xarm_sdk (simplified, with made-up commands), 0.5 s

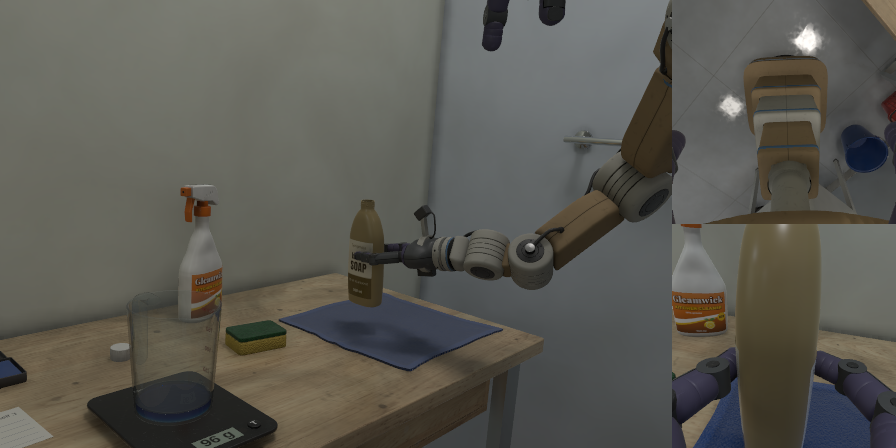R 399 -635 164, 77 -61 -17, -61 -79 7, 38, tips 0 -32 146, 0 23 146. L 347 -2 493, 0 0 -100, 0 -100 0, 126, tips 0 75 146, 0 -74 147. Camera 482 473 412, -1 -98 -18, -100 0 6
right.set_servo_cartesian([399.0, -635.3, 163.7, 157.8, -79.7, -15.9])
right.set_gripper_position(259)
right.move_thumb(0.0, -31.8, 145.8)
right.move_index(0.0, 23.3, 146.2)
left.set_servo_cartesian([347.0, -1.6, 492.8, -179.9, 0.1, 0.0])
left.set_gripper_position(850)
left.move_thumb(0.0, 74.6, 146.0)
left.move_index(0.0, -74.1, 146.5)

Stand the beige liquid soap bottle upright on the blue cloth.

right.set_servo_cartesian([359.1, -675.1, 130.1, 178.2, -79.7, -39.8])
right.set_gripper_position(161)
right.move_thumb(0.0, -11.4, 140.0)
right.move_index(0.0, -5.6, 134.7)
left.set_servo_cartesian([347.2, -1.6, 492.7, -180.0, 0.0, 0.0])
